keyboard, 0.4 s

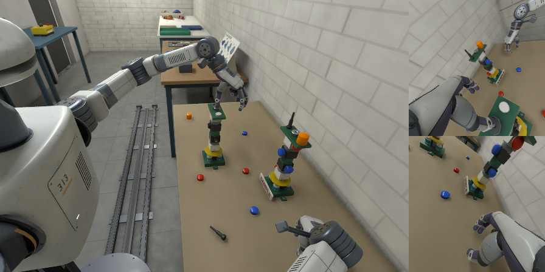R 303 622 321, 0 100 0, 36 0 93, 44, tips 15 17 124, 24 76 125, 6 76 126, -10 40 66, -22 39 60. L 110 377 729, 0 100 -2, -93 1 36, 73, tips 28 -1 124, 24 -89 125, 7 -90 125, -10 -40 66, -21 -39 59. Base. Camera 669, 1 59 81, 100 -3 0

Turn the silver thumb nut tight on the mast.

R> x1 L> a7 s20 z5 thumb -7 -2 0
